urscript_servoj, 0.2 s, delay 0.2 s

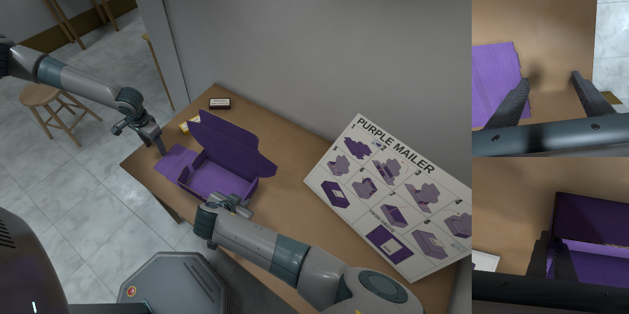R joints 57 20 -116 110 8 -77 103, 498 -16 835, 58 13 -80, -23 97 -2, 9. L joints 36 64 -79 108 54 -63 64, 408 406 812, 0 0 -100, -23 97 0, 74. Torso joints 897. Base. Camera 293 -214 1568, 35 40 -84, 72 -69 -3
servoj([0.9932, 0.3412, -2.0248, 1.9169, 0.1354, -1.3411, 1.7943]) # right
rq_move(237) # right
servoj([0.6334, 1.1237, -1.3777, 1.8909, 0.9424, -1.0957, 1.1198]) # left
rq_move(107) # left
set_torso([0.897])
set_base([0.000, 0.000, 0.0000])

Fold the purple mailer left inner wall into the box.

servoj([0.9908, 0.3345, -2.0270, 1.9035, 0.1433, -1.3456, 1.7908]) # right
rq_move(241) # right
servoj([0.6759, 1.1397, -1.3512, 1.9907, 0.9710, -1.1858, 1.1625]) # left
rq_move(105) # left
set_base([0.000, 0.000, -0.0007])
